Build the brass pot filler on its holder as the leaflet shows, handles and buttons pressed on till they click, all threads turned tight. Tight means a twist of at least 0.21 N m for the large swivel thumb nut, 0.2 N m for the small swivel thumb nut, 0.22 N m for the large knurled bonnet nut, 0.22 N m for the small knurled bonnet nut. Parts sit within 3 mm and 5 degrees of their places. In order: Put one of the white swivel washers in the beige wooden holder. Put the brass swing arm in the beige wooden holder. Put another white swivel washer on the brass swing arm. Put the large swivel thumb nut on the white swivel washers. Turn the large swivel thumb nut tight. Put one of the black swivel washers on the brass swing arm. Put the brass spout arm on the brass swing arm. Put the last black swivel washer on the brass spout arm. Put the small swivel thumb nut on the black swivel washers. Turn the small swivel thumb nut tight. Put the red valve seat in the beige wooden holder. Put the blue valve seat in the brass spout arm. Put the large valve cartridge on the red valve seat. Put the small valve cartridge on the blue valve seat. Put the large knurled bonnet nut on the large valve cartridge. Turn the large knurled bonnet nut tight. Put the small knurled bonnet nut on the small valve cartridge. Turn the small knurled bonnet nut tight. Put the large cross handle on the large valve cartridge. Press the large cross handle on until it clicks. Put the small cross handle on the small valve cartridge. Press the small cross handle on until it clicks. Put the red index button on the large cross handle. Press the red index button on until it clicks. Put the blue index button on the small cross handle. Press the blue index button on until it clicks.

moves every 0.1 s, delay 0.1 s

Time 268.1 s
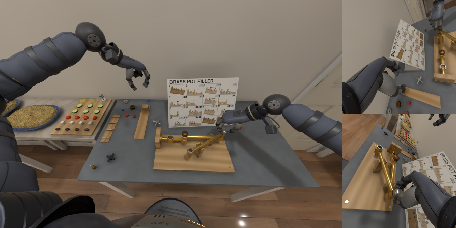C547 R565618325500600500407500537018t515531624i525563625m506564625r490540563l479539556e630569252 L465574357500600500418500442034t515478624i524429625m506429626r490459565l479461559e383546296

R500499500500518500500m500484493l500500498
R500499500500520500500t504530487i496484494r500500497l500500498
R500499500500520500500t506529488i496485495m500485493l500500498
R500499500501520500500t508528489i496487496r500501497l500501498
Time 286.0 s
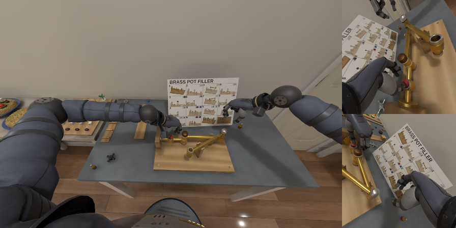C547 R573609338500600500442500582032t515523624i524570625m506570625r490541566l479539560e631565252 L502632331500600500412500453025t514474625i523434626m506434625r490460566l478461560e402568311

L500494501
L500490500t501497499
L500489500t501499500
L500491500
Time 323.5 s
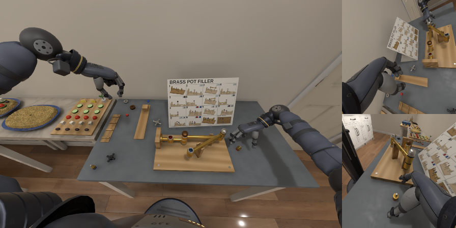C547 R594640319489590457402498522096t515488623i523605624m505604625r490540566l479539559e620587261 L442574340500600500418500442022t515472625i523435626m506435625r490460566l479461559e368550274

hold
R500497499503502498500t500508501i500496501m500495500
R500495499506505497500t500511501i500488501m500488500
R501493499508507495500t500513501i501488501m500488500
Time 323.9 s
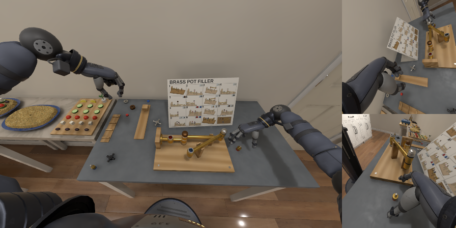C548 R594639319489592462403499525091t515495624i523599626m506601625r490540566l479539559e622587257 L442574340500600500418500442022t515472625i523435626m506435625r490460566l479461559e368550274

R501493498510509494500t500513500m500488500
R500494498512511494500t500513500i500493499m500488500
R500495498512512494500t500513500i500491499m500488500
R500494497513512494500t500514500i500490499m500488500
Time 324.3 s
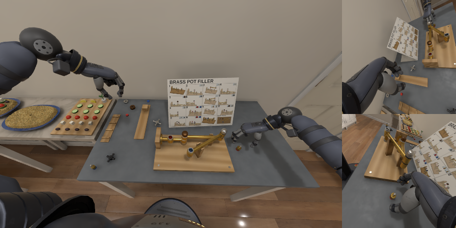C547 R594637319494598479409503540061t515510624i524587626m506585625r490540566l479539559e629583245 L442574340500600500418500442022t515472625i523435626m506435625r490460566l479461559e368550274

R499492496513511495500t500511500i500489500m500488500
R498491496511510496500t500510500i500488500m500488500
R498492496509508497500t500503500i500488500m500495500
R499495497506506498500t500502500i500495500m500495500
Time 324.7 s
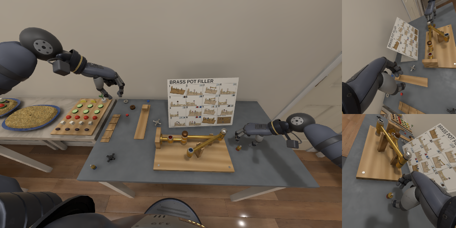C547 R594633318499600496416501554035t515522624i524573625m506572625r490540566l479539559e633578233 L442574340500600500418500442022t515472625i523435626m506435625r490460566l479461559e368550274

R500497498504504499500t500499500m500499500
R500499499502502500500t500506499i500498500m500495499
R500501500t500502500i500498500m500499500
Rt500507499i500496500m500496499
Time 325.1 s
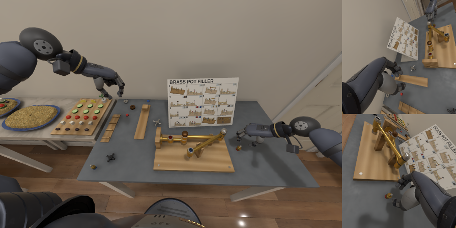C547 R594633318500600500418500557029t515525624i524570625m506568625r490540566l479539559e634576231 L442574340500600500418500442022t515472625i523435626m506435625r490460566l479461559e368550274

Rt501515496i499492498m500493497r500500497l501500498
Rt500499500i500501500m500501500r500500501l501500500
Ri500502500r500500501l500500501
Rl500500501
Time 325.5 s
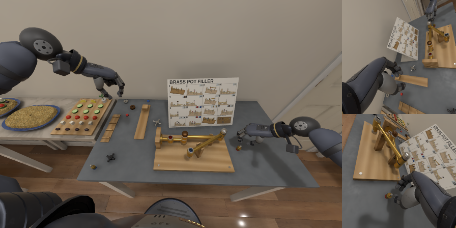C547 R594633318500600500418500557024t515528623i523568625m506568624r490540566l479539559e634576231 L442574340500600500418500442022t515472625i523435626m506435625r490460566l479461559e368550274

hold
hold
R500508500
R499516499
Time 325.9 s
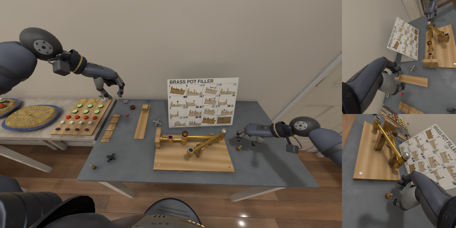C547 R594634318500600500418500557029t515525624i524568625m506569625r490540566l479539560e634577231 L442574340500600500418500442022t515472625i523435626m506435625r490460566l479461559e368550274

R499522499
R500523500
R501521500
R500518500e499503501
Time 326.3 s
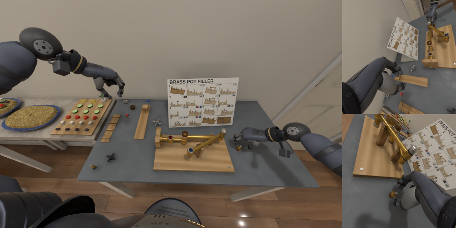C547 R594643318500600500418500557029t515525624i524568625m506569625r490540566l479539560e633580231 L442574340500600500418500442022t515472625i523435626m506435625r490460566l479461559e368550274

R500513500
R500508500
R500505500
R500502500
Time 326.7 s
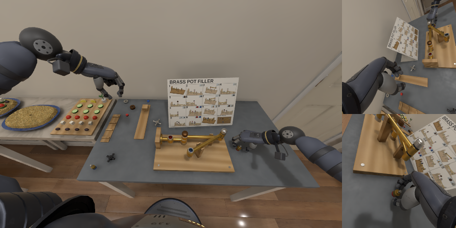C547 R594648318500600500418500557029t515525624i524568625m506569625r490540566l479539560e632581232 L442574340500600500418500442022t515472625i523435626m506435625r490460566l479461559e368550274

hold
Rt500504500i500497500m500496500
hold
Rt500504500i500496500m500496500
Rt500504500i500496500m500496500
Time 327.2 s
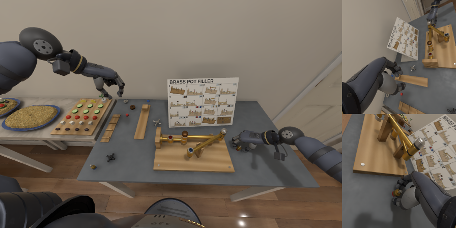C547 R594648318500600500418500557023t515528624i524566625m506566625r490540566l479539560e632581232 L442574340500600500418500442022t515472625i523435626m506435625r490460566l479461559e368550274

Rm500496500
Rt500503500i500496500m500496500
Rt500503500i500496500m500495500
Rt500499500i500496500m500501500
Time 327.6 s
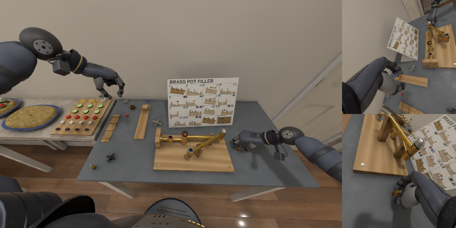C547 R594648318500600500418500557017t515531624i524562625m506562625r490540566l479539560e632581232 L442574340500600500418500442022t515472625i523435626m506435625r490460566l479461559e368550274

Rt500501500i500501500m500499500
Rt501508498i499498499m500496498r500500499l500500499
Rt501516495i499495498m500492497r500500497l500500497
Rt501514496i499494498m500493497l501500497
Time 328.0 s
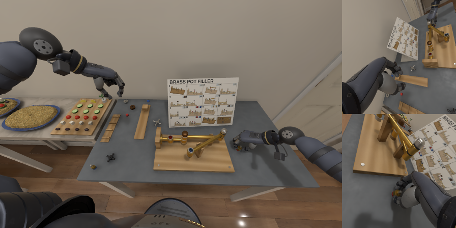C547 R594648318500600500418500557015t515531624i523561625m506561625r490540565l479539559e632581232 L442574340500600500418500442022t515472625i523435626m506435625r490460566l479461559e368550274

Rt501513496i499493498r500500497
Rm500493497r500500497l501501497
Rt500513496m499492497
Rt500514496r500500497
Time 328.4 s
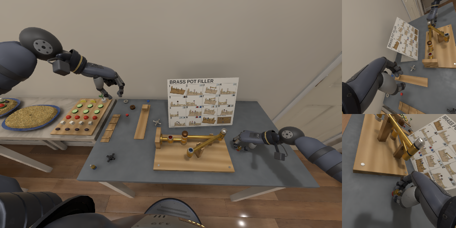C547 R594648318500600500418500557013t516532624i523560625m507561625r490540561l479539555e632581232 L442574340500600500418500442022t515472625i523435626m506435625r490460566l479461559e368550274

Rr500500497l500500498
R500499500t501515495i499493498l500500498
R500493500r500501498l500500498
R500485500t501516495r500501498l500501498
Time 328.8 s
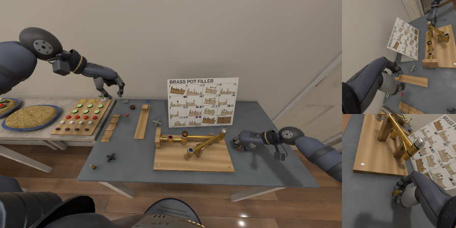C547 R594647318500600500418500557013t516533624i524560625m505561625r490540558l479540553e632581232 L442574340500600500418500442022t515472625i523435626m506435625r490460566l479461559e368550274

R498474499m500491496
R495465497i499492497r499501499l500501499
R489456496
R481452495t501517494r499502499l500501500
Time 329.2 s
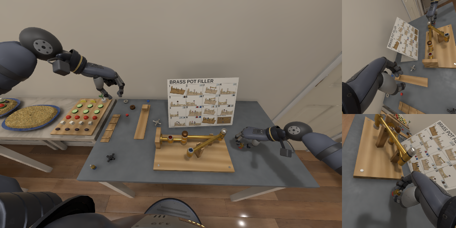C547 R592635317500600500418500557013t516533624i524560625m506561625r490541557l478541551e634575230 L442574340500600500418500442022t515472625i523435626m506435625r490460566l479461559e368550274

R474454494500501500500
R467458495t501518494m500490496
R461464497500502500500i498492497
R456469500500503500500
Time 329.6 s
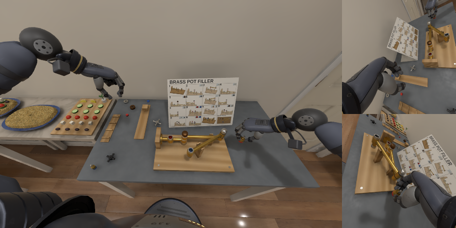C547 R580615315500600500419500558012t516533624i524560625m506561625r490543556l478542551e635573233 L442574340500600500418500442022t515472625i523435626m506435625r490460566l479461559e368550274

R453475503500503501500
R450480505500504501500
R448486507500505500500e484509543
R448490509500506500500
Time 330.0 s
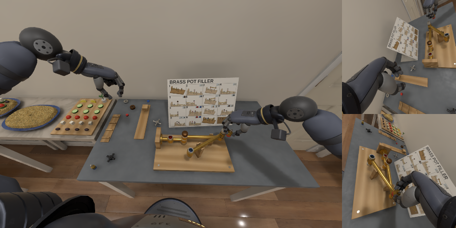C547 R559605317500600500422500563012t516533624i524560625m506561625r490543556l478542551e629577249 L442574340500600500418500442022t515472625i523435626m506435625r490460566l479461559e368550274

R447495510500507501500
R447500510500507501500
R447504511500507500500
R448508511500508500500
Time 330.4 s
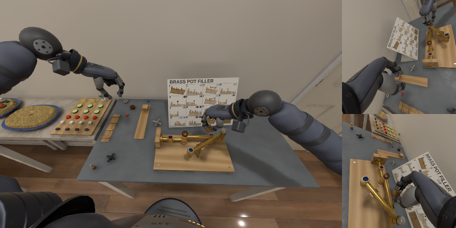C547 R536604321500600500429500570012t516533624i524560625m506561625r490543556l478542551e616582269 L442574340500600500418500442022t515472625i523435626m506435625r490460566l479461559e368550274

R449514510500508500500
R451518509500508500500
R453523507500508501500
R456528506501508501500
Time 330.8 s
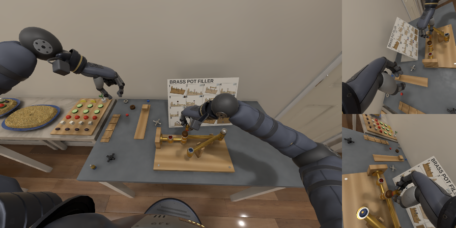C547 R513610326500600499438501578012t516533624i524560625m506561625r490543556l478542551e599589283 L442574340500600500418500442022t515472625i523435626m506435625r490460566l479461559e368550274

R465531503501507500500
R475531501501505500500
R486526500
R495518500500501500500
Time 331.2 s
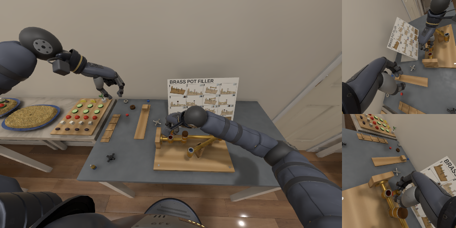C547 R499624327500600500445500584012t516533624i524560625m506561625r490543556l478542551e588597285 L442574340500600500418500442022t515472625i523435626m506435625r490460566l479461559e368550274

R499509500
R500504500
hold
hold
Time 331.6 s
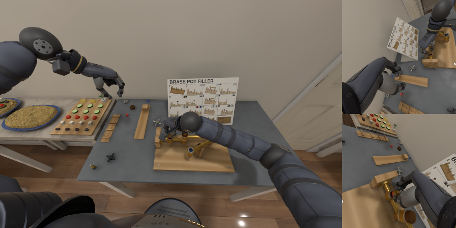C547 R498627328500600500446500584012t516533624i524560625m506561625r490543556l478542551e587598284 L442574340500600500418500442022t515472625i523435626m506435625r490460566l479461559e368550274

hold
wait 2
R500503500t501524491i498489496m500487494
R500506500t501525490i498488496
R500507500
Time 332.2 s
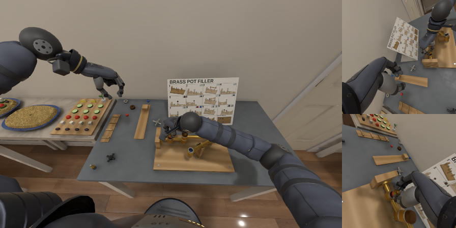C547 R499628328500600500446500584012t515533624i524559625m506561625r490543556l478542551e587599284 L442574340500600500418500442022t515472625i523435626m506435625r490460566l479461559e368550274

R500507500m499486493
R500508499
R501509499
R501511500
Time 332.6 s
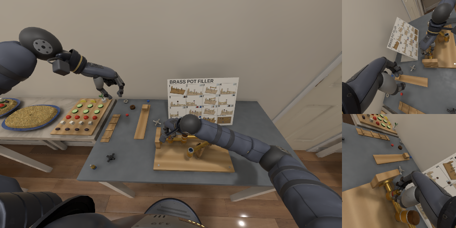C547 R498631328500600500446500584012t515533624i524559625m506560625r490543556l478542551e587600283 L442574340500600500418500442022t515472625i523435626m506435625r490460566l479461559e368550274

R501512500
R501511500e502501498
R501511500
hold
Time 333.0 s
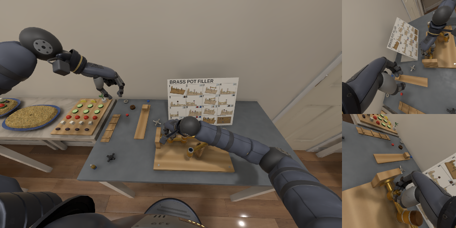C547 R498633328499600501445499584012t515533624i524559625m506560624r490543556l478542551e588600283 L442574340500600500418500442022t515472625i523435626m506435625r490460566l479461559e368550275

R502511499t503526489m500488495
hold
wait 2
R501505499t502525491i497490496m499489496
R501501499t501519494i498493497m499491497
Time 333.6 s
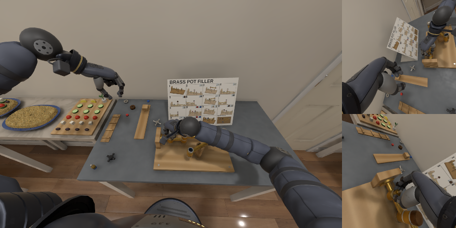C547 R498633328500600502446498584012t516533624i524559625m506560624r490543556l478542551e588600283 L442574340500600500418500442022t515472625i523435626m506435625r490460566l479461559e368550275

R501500500t500506498i499497499m500497499
Rt500499500i501500500m501500500
Rt500498500i501501500m501502500
Rt500498500i500502500
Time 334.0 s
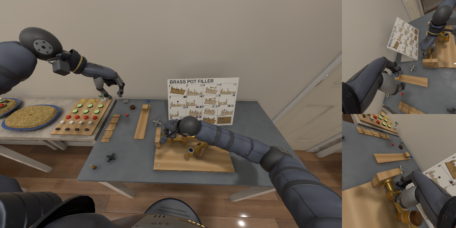C547 R499633328500600500446500584016t516531624i525561625m507562625r490543556l478542551e588600283 L442574340500600500418500442022t515472625i523435626m506435625r490460566l479461559e368550274

hold
R501500499
R501495499
R500491499m500500499
R500493499i500498499
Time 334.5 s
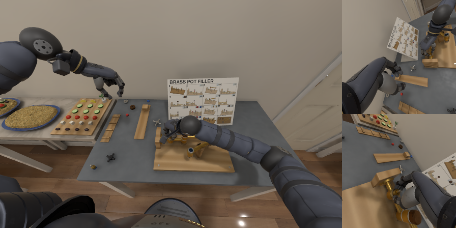C547 R499631327500600500446500584018t516530624i524563625m507563625r490543556l478542551e588599283 L442574340500600500418500442022t515472625i523435626m506435625r490460566l479461559e368550274

hold
Ri500501500m500501501r500499502l500500502
Rt499503501i499498501m500499502r501497510l501497509
Rm500498502l501497508
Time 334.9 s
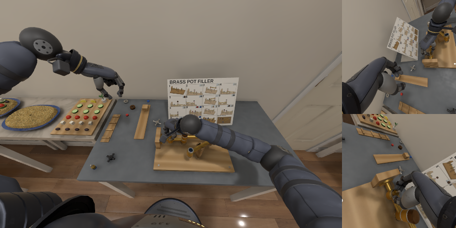C547 R499630327500600500446500584018t515530624i524562625m507563625r490541559l478541554e588599283 L442574340500600500418500442022t515472625i523435626m506435625r490460566l479461559e368550274

Rt500504500i499496500m500496500r500499507
Rt500506500i500500499m500499500
Rt500506500i500501500
hold
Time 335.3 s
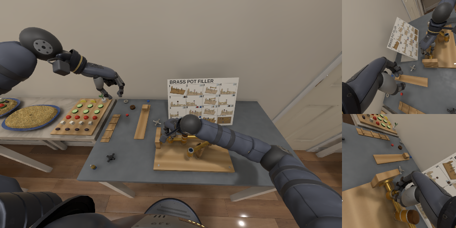C547 R499630327500600500446500584011t515536625i524560625m507562626r490540566l479539559e588599283 L442574340500600500418500442022t515472625i523435626m506435625r490460566l479461559e368550274

Rt500503499i500498500m499497499
R500500500t501506497i499496499m499494498r500500498l500500499
R500501500t501507498i499495499m500492498l500501498
R500505500t501507498m500494498r500500497
R500510499t501508498i500496499m500494498r500500497l501500497
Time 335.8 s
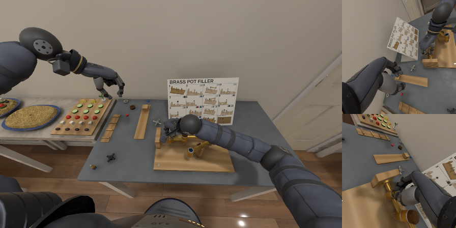C547 R499630328500600500446500584006t515538624i523558625m506560626r490540564l478540558e588599283 L442574340500600500418500442022t515472625i523435626m506435625r490460566l479461559e368550274

R501514499t500509497m500494498l501500498
R501516499t501510496m500493497r500501498l500500498
R500515500t501511496i499496499m500492497r500501498l500501498
R500517499t501512496i499496499
